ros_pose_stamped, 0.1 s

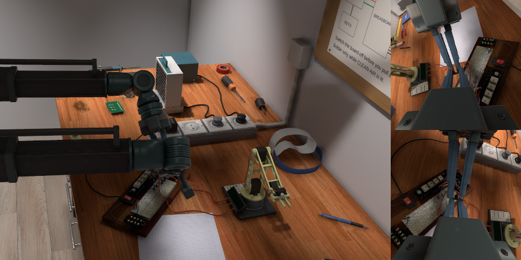R 903 -148 847, 18 63 -75, 97 0 23, 7. L 898 -130 863, 13 -71 -69, -93 16 -34, 13. Camera 584 -1073 1619, 32 78 -54, 94 -32 9
right_pose: {position: {x: 0.9034, y: -0.1478, z: 0.8471}, orientation: {x: -0.632, y: -0.691, z: -0.314, w: 0.158}}
right_gripper: {position: 0.0067}
left_pose: {position: {x: 0.8982, y: -0.1304, z: 0.8626}, orientation: {x: 0.543, y: -0.741, z: 0.355, w: 0.172}}
left_gripper: {position: 0.0126}

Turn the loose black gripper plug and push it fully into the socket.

right_pose: {position: {x: 0.9033, y: -0.1478, z: 0.8463}, orientation: {x: -0.632, y: -0.690, z: -0.315, w: 0.158}}
right_gripper: {position: 0.0043}
left_pose: {position: {x: 0.8981, y: -0.1305, z: 0.8623}, orientation: {x: 0.543, y: -0.741, z: 0.356, w: 0.172}}
left_gripper: {position: 0.0000}
